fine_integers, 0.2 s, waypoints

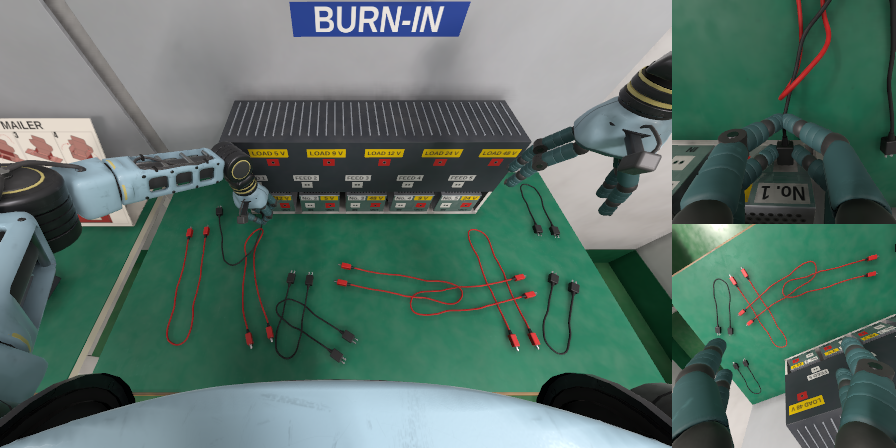R 390 -350 350, 0 0 -100, 42 91 0, 112, tips 19 -66 131, 19 66 131, -19 66 131, -19 -66 131. L 545 211 51, 8 -4 -100, 4 100 -4, 0, tips 19 4 130, 19 -5 132, -19 -12 130, -19 15 130. Base. Head 0 57. Camera 121 -1 649, 55 0 -84, 0 -100 0
39043,-34996,34968,6800,30661,64,11170,1859,-6601,13109,1857,6584,13115,-1857,6585,13115,-1857,-6593,13112,54544,21107,5111,580,30574,-622,0,1907,357,13025,1857,-490,13178,-1857,-1234,13033,-1857,1509,13030,0,0,0,-8,9883

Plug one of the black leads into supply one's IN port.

39178,-34995,34911,6804,30679,62,11170,1859,-6583,13117,1857,6567,13123,-1857,6567,13123,-1857,-6567,13123,56129,21155,5193,586,30143,-593,0,1879,-3661,9149,1857,4414,6478,-1857,3808,7171,-1857,-3641,7322,-12,0,2,-9,9880
